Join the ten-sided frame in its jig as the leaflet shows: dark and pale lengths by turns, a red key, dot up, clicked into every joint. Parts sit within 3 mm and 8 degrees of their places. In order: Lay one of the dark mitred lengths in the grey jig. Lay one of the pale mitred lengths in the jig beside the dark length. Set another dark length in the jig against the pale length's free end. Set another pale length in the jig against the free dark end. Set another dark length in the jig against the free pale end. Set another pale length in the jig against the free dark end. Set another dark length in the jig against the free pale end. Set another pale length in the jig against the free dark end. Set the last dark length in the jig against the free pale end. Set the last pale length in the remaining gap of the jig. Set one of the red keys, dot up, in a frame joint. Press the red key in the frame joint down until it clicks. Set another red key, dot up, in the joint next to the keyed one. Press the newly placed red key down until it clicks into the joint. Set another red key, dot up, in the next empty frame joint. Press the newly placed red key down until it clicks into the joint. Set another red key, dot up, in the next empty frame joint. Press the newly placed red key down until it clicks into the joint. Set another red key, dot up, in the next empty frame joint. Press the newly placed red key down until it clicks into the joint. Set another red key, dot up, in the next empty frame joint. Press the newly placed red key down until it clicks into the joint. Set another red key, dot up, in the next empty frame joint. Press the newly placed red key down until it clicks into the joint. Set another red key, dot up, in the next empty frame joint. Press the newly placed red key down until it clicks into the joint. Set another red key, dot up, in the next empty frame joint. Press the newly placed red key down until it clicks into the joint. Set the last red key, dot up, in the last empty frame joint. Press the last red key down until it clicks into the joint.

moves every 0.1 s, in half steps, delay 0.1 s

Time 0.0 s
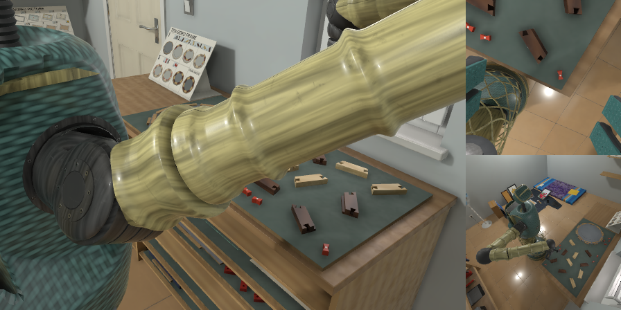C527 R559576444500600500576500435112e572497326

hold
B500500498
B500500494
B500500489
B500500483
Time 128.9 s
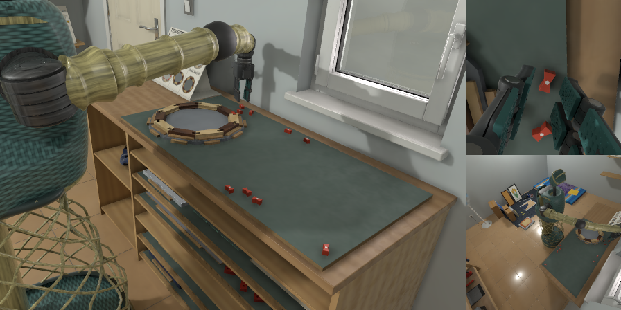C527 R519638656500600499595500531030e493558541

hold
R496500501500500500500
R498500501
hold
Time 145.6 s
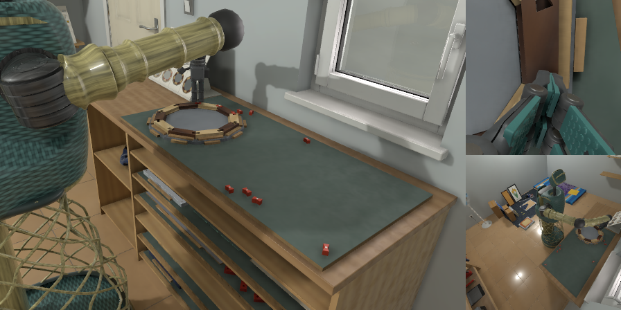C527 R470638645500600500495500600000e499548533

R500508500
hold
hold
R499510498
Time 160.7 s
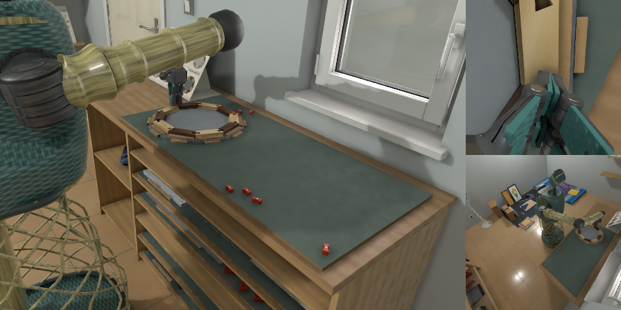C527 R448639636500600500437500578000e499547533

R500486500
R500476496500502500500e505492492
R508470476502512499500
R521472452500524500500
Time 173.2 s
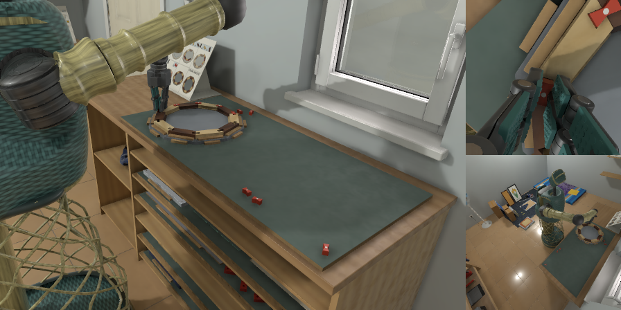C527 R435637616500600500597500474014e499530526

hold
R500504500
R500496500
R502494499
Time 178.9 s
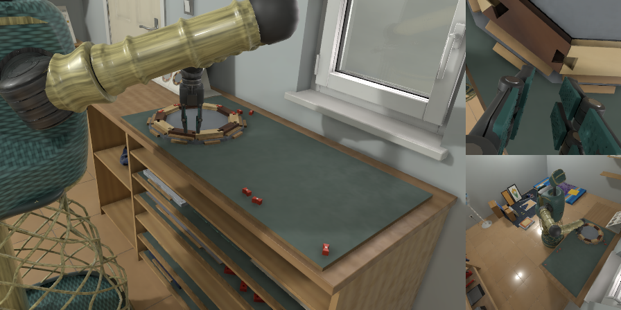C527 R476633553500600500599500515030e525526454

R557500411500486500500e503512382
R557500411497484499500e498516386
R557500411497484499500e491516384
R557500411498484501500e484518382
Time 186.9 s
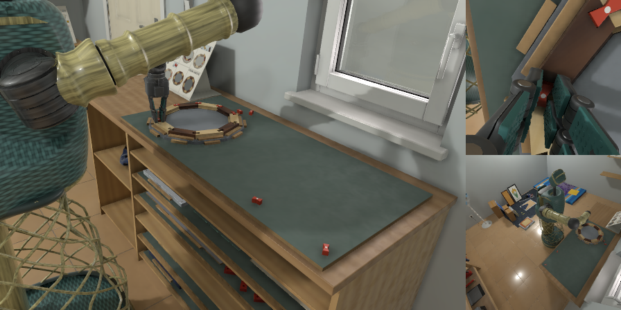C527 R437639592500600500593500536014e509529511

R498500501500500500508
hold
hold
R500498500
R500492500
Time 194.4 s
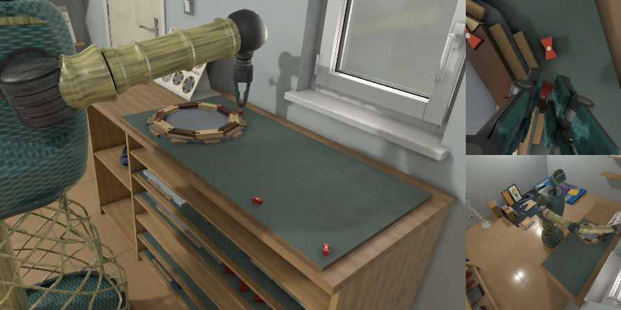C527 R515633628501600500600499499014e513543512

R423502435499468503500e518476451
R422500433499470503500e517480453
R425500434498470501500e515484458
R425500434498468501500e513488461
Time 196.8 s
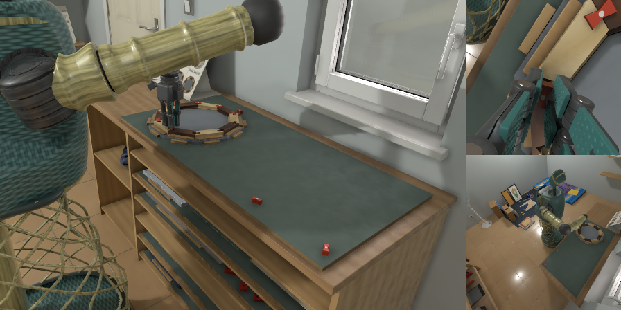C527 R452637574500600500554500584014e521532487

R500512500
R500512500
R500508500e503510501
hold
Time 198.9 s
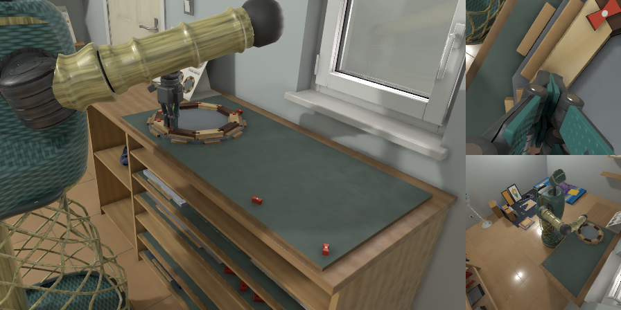C527 R452639574500600500554500584000e521533488

R500504500
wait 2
R500510500
R500514500
R500520500e505518502
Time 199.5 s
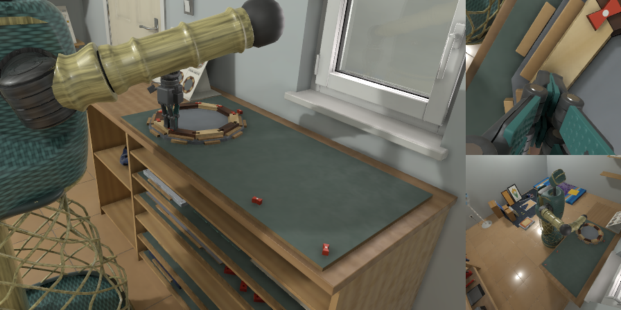C527 R452639574500600500554500584000e521533488

R502524499
R502526499
hold
hold
R502512499
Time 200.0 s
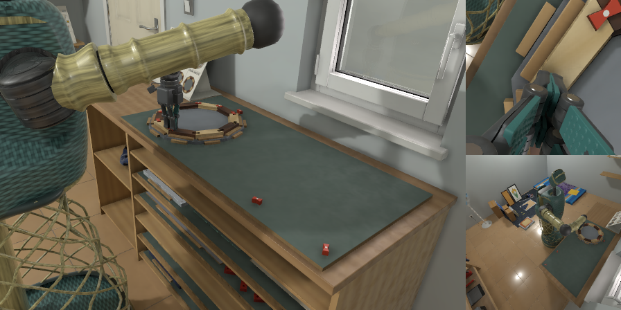C527 R452639574500600500554500584000e521534488

R502500499500500500524
R500488500
R503476497500502500500
R516470479500510500500e505484466
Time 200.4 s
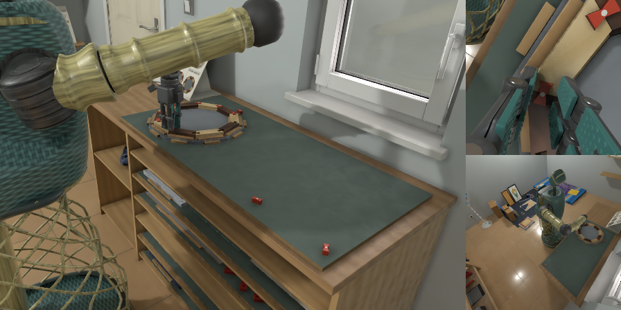C527 R452637573500600500555500584030e521532487

R530470459500520500500e513484438
R547480438500524500500e518490415
R559494423500524500500e520494397
R563500417500524500500e517498389
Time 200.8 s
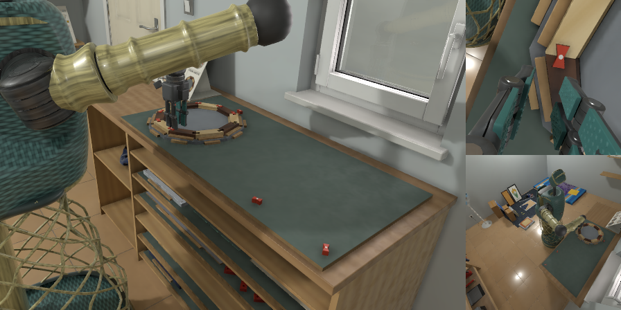C527 R462633561500600500567500574030e525529469

R563500415498524501500e514502386
R563500415498524501500e508506384
R564500414499524498500e503506380
R564500414499524498500e496510380
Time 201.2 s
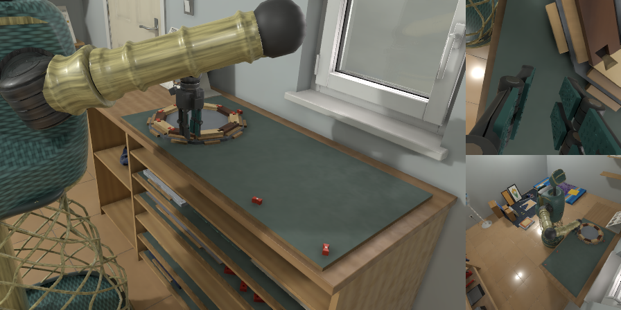C527 R476633542500600501580500560030e527531442

R563500415498524501500e492512379
R563500415498524501500e486516380
R565500416497524499500e480518382
R564500414497524499500e474522384
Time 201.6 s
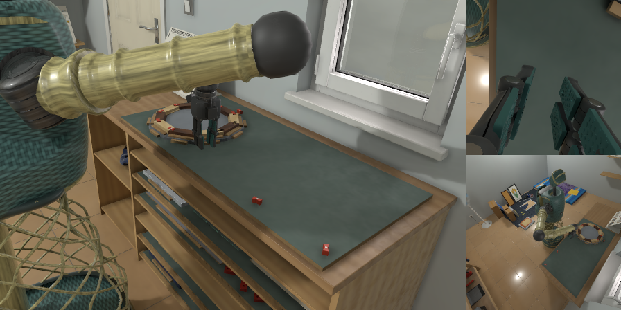C527 R490633524499600500589500545030e523534415

R563500415499524498500e469524386
R563500417499524498500e464526390
R563500417497524499500e461528399
R563498417497524499500e457534401
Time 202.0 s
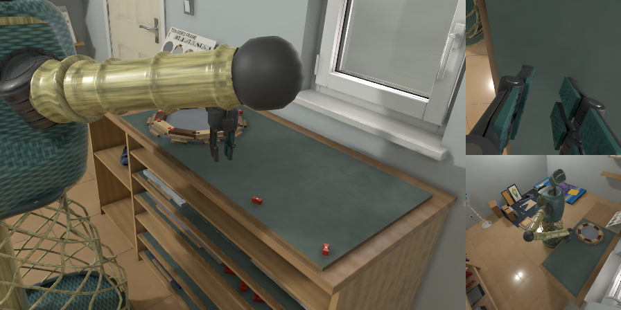C527 R504633505500600501596500528030e515541390

R563500417498524501500e454538404
R565500416499524498500e450540412
R567498416497524499500e450540416
R565498416497524499500
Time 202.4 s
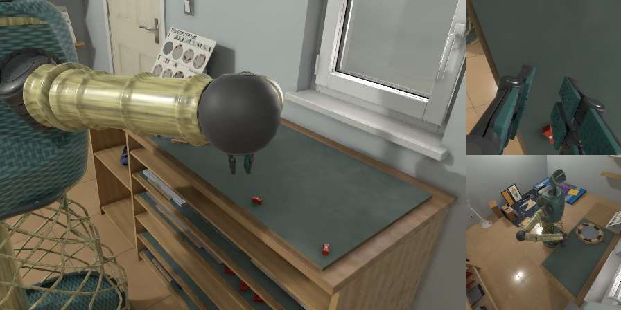C527 R517633487499600501600500510030e504550370

R565498416497524499500
R565500416497524499500
R565500416499524498500
R564500414499524498500
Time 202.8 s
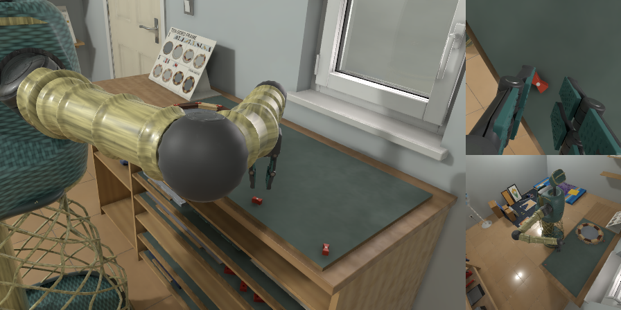C527 R531633469500600501600500491030e493559355

R564498414497524499500
R565498416497524499500
R566498418497524499500
R564498414497526499500
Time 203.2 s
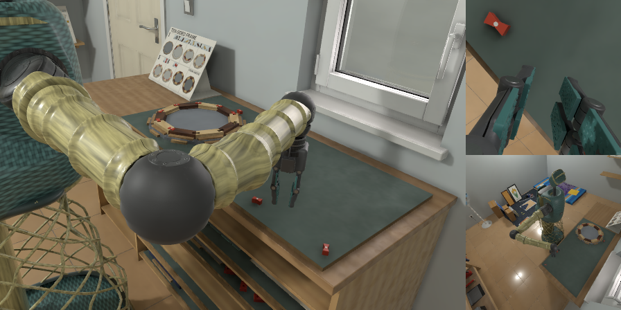C527 R545633450500600501596501474030e484567347

R564498414497526499500
R565498416499524498500
R566498418499524498500
R562504424497524499500
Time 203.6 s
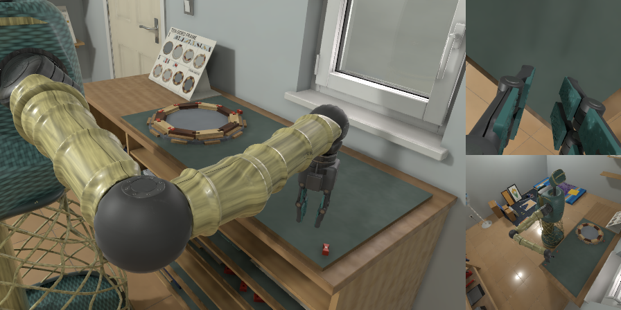C527 R559633432500600501590501456030e478573342

R552510434497524499500
R537520455497522499500
R520524473497518499500
R508514493
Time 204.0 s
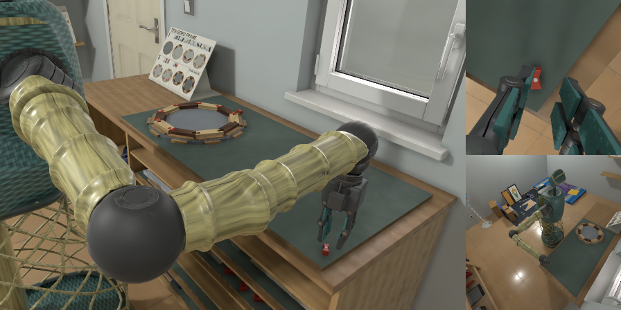C527 R567637421499600500582501443030e477574342

R500502500
R497496503499500498500
R496496508
hold
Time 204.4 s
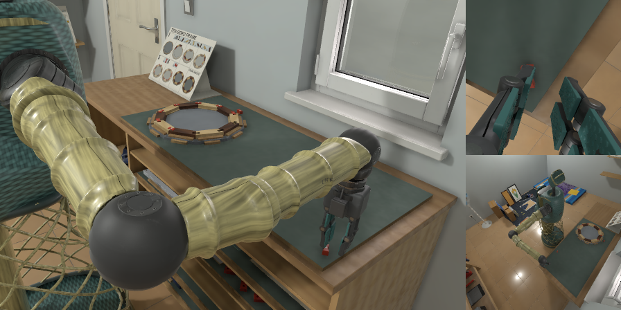C527 R568638420500600500581500441030e477574342

R496496508500498500500
R493490509500484500500
R490486512500470500500
R488490515500466500500
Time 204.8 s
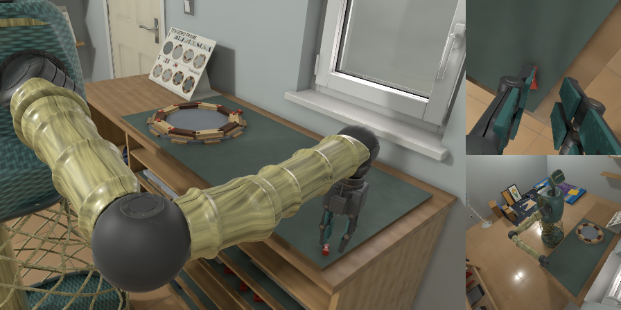C527 R567636421500600500587500451030e478574342

R487498516500466500500
R487506516500468500500
R490512512500474500500
R494510507500484500500
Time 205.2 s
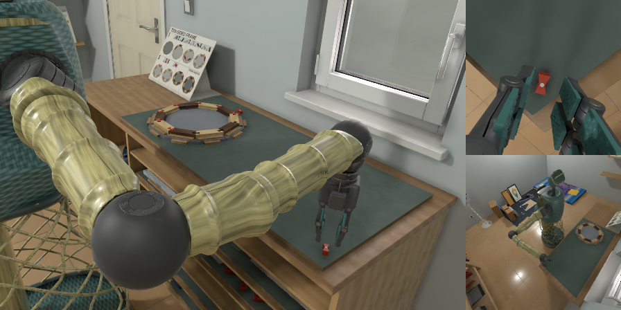C527 R565637425500600500596500472030e478573342

hold
hold
hold
hold
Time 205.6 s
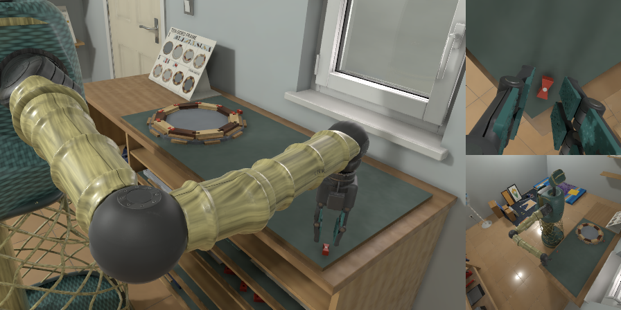C527 R564637425500600500597500475030e478574342

hold
R502504495
R502504495
hold
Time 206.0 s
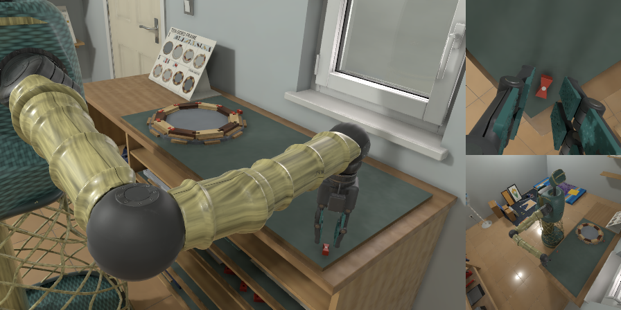C527 R565638424500600500597500475030e477574342

hold
hold
R497510503
R497524503
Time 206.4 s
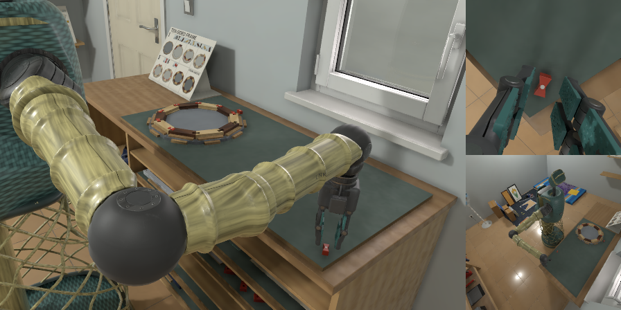C527 R565638424500600500597500475030e477574342

R497526503
R497520503
R497512503
hold
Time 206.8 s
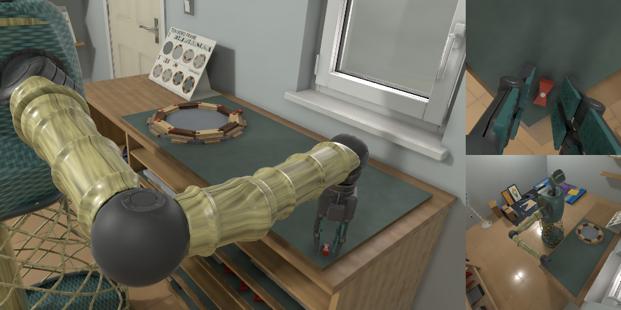C527 R565644424500600500597500475030e478574342

R499500503
R498500501500500500470
R498500501
hold
hold
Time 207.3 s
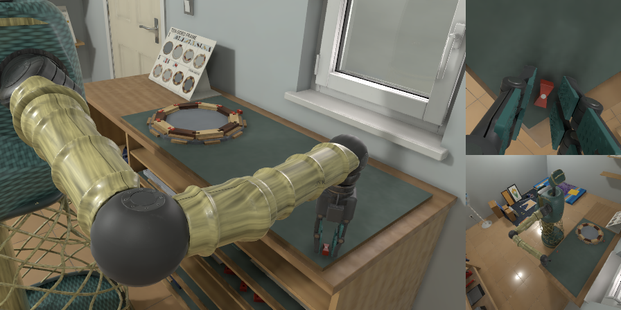C527 R565644424500600500597500475014e478574342

hold
hold
hold
hold
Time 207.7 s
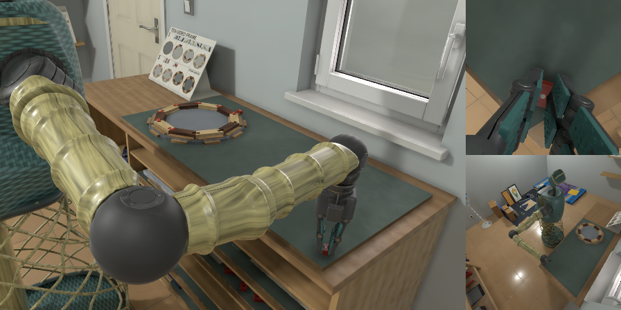C527 R565644424500600500597500475014e478574342

R499498503
R497498503
hold
hold
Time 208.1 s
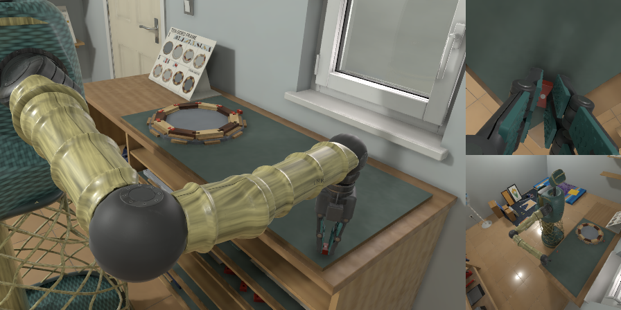C527 R564644425500600500597500475014e478574342

hold
R500488500
R499474503500502500500
R492456514500510500500
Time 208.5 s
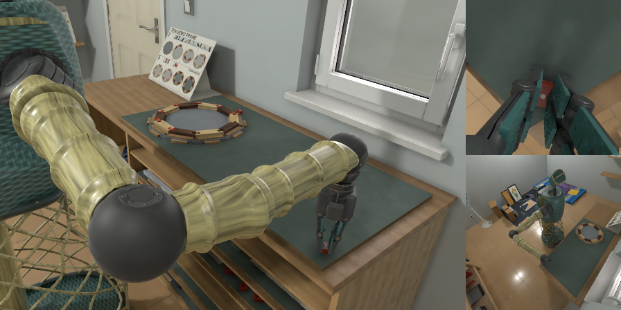C527 R564642424500600500597500475014e477574342

R481446528498516501500
R465452555498520501500
R449468581500522500500
R441484594500522500500
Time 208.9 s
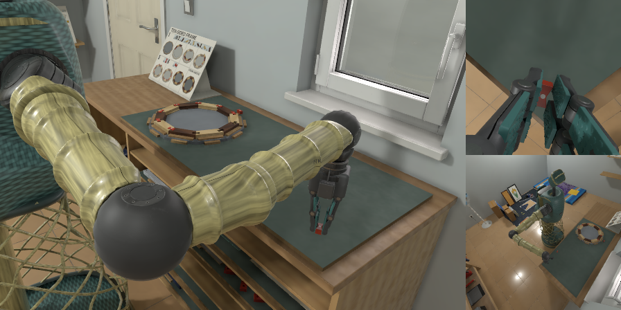C527 R558632435500600500592500460014e480571344

R440494597500520500500
R440498599500520500500
R440498599501520502500
R440500597501522502500e542470538
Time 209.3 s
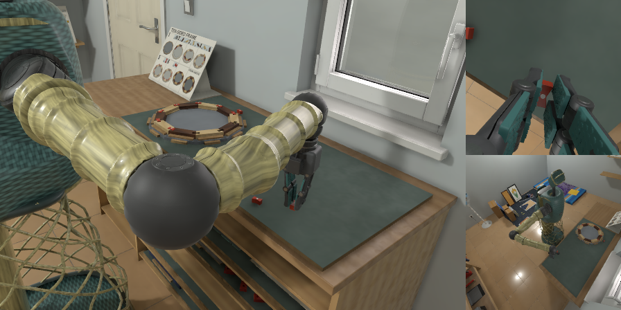C527 R545631455500600499585499447014e489562351

R441502594503522501500e541474542
R440506597503522501500
R445504593502520499500
R447502588503520501500
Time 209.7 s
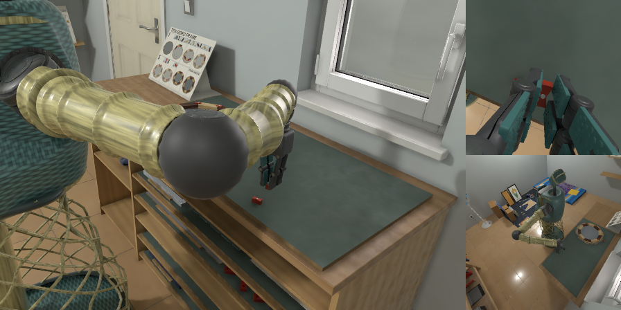C527 R532632476501600499575499434014e499554363

R443500589503522501500
R442498596500522500500e552458579
R440500599500520500500
R442500596503520501500
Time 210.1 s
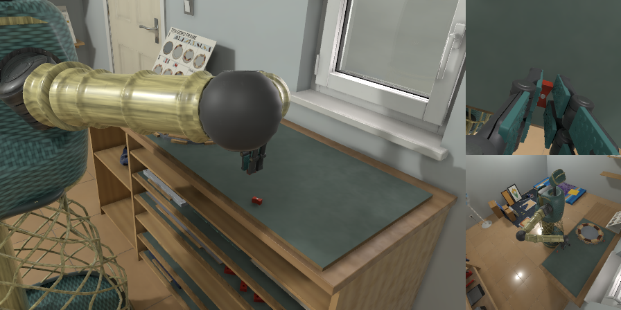C527 R519632496501600499564499423014e511544381

R443500594503522501500e544462597
R443500594503522501500e542468602
R442500596501520502500e539472607
R442498596500520500500e534470611
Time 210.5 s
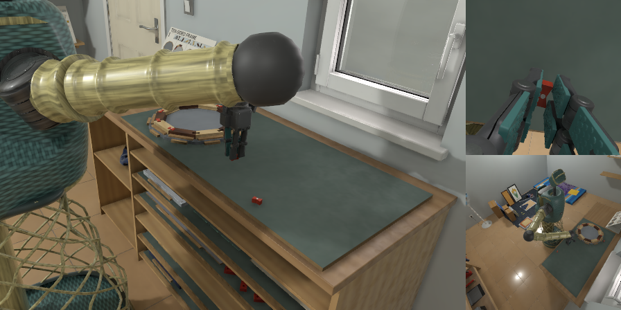C527 R507632516500600499550499414014e520536403

R441500594502522499500e527472614
R441500594503522501500e521474616
R443500594503520501500e517480615
R443498595502520499500e512482619
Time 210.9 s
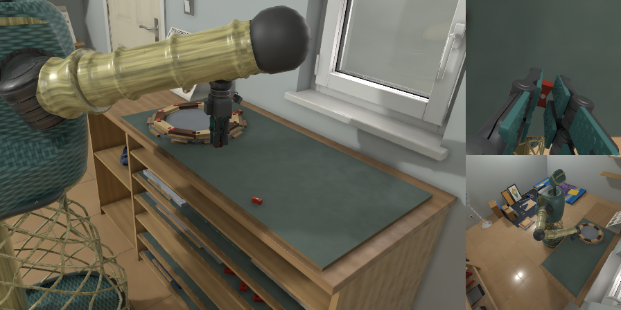C527 R494632536500600499536499407014e525530429

R443500595500522500500e507486619
R442500596501522502500e501488619
R443500594503520501500e495490613
R449500583502520499500e492492599
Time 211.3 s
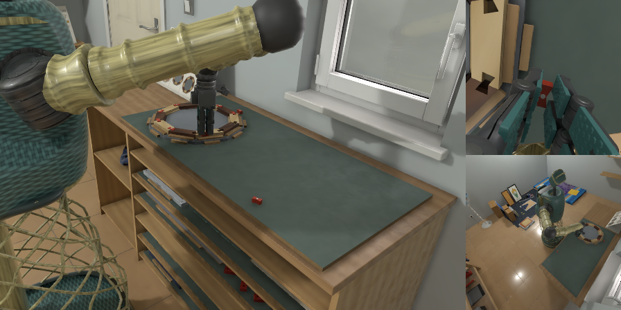C527 R482632556500600499521499402014e525527455

R457502569502520499500e492498582
R472510546503518501500e493500556
R486516524503516501500e495504534
R495510508e499506513
